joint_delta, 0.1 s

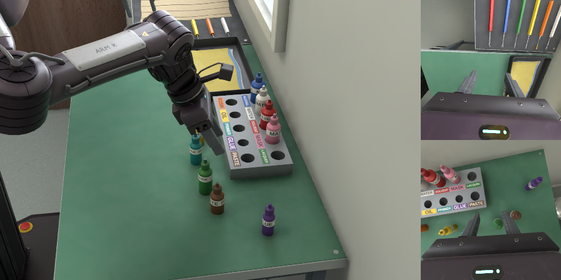R joints 50 62 -64 110 -64 -37 127, 507 -268 927, 43 -3 -90, -8 -100 0, 48. L joints 98 86 -115 128 -66 -17 38, 373 332 950, 21 -1 -98, 98 0 21, 60. Torso joints 804. Base. Camera 383 -1126 1610, 10 78 -62, 99 -13 -1

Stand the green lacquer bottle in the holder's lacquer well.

R483517499521503483537500 B500500500
